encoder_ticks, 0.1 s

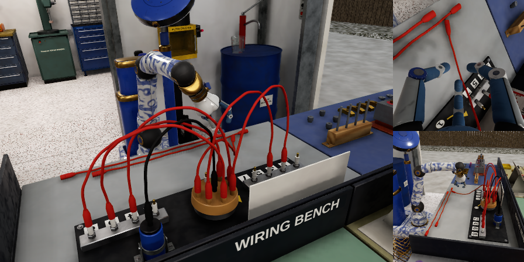R joints -16 3 -11 85 34 91 -19, 428 175 138, -3 55 -84, 91 35 20, 38, tips 0 -27 146, 23 14 146, -23 13 147. Torso joints 267. Base. Camera 1258 -283 592, -82 36 -45, 42 91 -4
1863,2086,1919,3013,2434,3080,1837,38,0,-27,146,23,14,146,-23,13,147,267,0,0,2048

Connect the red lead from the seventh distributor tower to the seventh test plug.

1826,2108,1956,2993,2406,3105,1818,38,0,-27,146,22,14,146,-23,14,147,267,0,0,2048
